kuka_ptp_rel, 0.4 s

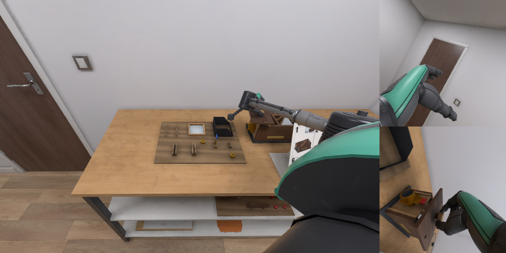R joints 39 64 -50 69 11 -65 30, 467 -677 190, -33 -69 -64, 90 -43 0, 10, tips 15 28 125, 15 62 126, 7 44 64, -10 42 58, -22 41 53. L joints 21 44 54 115 82 -73 47, 381 460 681, 69 -71 -15, -69 -58 -43, 96, tips 15 12 123, 21 -106 124, 4 -106 125, -13 -107 122, -28 -104 102. Torso joints 420. Base. Head -30 41. Camera 76 -41 667, 65 -37 -66, -50 -87 0

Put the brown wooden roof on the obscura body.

R: PTP_REL {A1 -0.80, A2 2.46, A3 0.65, A4 -6.21, A5 2.30, A6 12.53, A7 -6.00}
R: GRIP(0.0)
L: PTP_REL {A1 0.02, A2 0.00, A3 -0.06, A4 -0.22, A5 0.02, A6 0.05, A7 -0.16}
